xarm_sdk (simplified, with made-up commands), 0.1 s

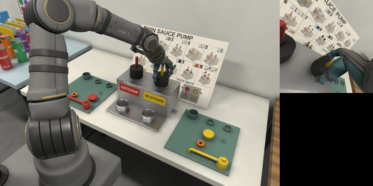R 547 -51 152, -2 0 -100, 93 -37 -2, 61, tips 12 2 105, 21 76 106, 6 76 105. Base. Camera -136 -322 616, 70 38 -60, 49 -87 2
arm.set_servo_cartesian([546.8, -50.9, 151.5, -178.9, 0.3, 68.5])
arm.set_gripper_position(646)
arm.move_thumb(12.0, 2.3, 104.7)
arm.move_index(20.6, 75.9, 105.8)
arm.move_middle(5.7, 76.3, 105.4)
base.move(0.0, 0.0, 0.0)

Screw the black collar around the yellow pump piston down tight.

arm.set_servo_cartesian([547.9, -51.0, 157.1, -179.5, 0.0, 99.5])
arm.set_gripper_position(648)
arm.move_thumb(13.0, 2.3, 104.7)
arm.move_index(20.1, 75.8, 105.8)
arm.move_middle(5.7, 76.1, 105.4)
